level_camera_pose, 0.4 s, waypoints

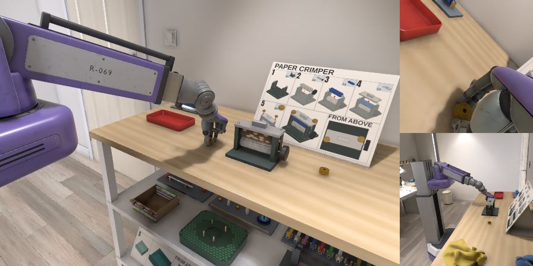R 42 405 848, 0 100 0, 46 1 89, 24, tips 15 28 123, 24 66 123, 7 67 123, -8 29 65, -17 31 57. Base. Camera 421, 0 41 91, 100 -1 0
R511601462500600500546501589024t500500500i500500500m500500500r500500500l500500500 B500500500

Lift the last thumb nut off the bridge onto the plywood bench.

R514584460500600500549500587035t500494500i500507500m500507500r500500502l500500501
